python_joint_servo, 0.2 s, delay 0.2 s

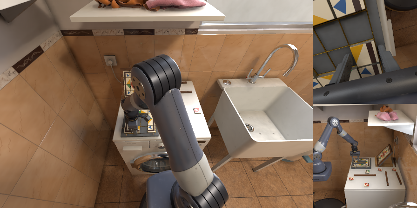R joints -31 44 94 0 42 126, 434 224 33, 0 0 -100, -100 7 0, 53. Torso joints 538. Base. Camera 19 146 711, 66 -7 -75, -11 -99 0
arm.servo_j([-0.541, 0.768, 1.634, -0.006, 0.740, 2.190])
arm.gripper.move(0.053)
torso.move(0.538)
base.move(0.000, 0.000, 0.000)

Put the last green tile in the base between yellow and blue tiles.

arm.servo_j([-0.462, 0.722, 1.627, -0.001, 0.791, 2.112])
